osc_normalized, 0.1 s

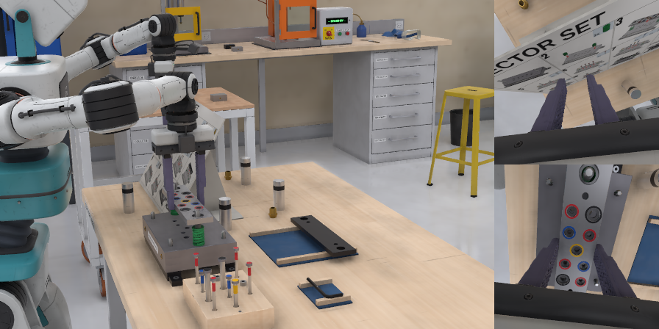R 404 -189 128, 0 0 -100, 99 17 0, 56. L 391 289 219, 0 0 -100, -10 -100 0, 34. Base. Camera 320 -1742 636, 14 95 -27, 99 -15 -3

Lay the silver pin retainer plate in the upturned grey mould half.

[-0.002, -0.001, -0.024, 0.000, 0.000, 0.000, 0.29, 0.000, 0.000, 0.000, 0.000, 0.000, 0.000, 0.48, 0.000, 0.000, 0.000]
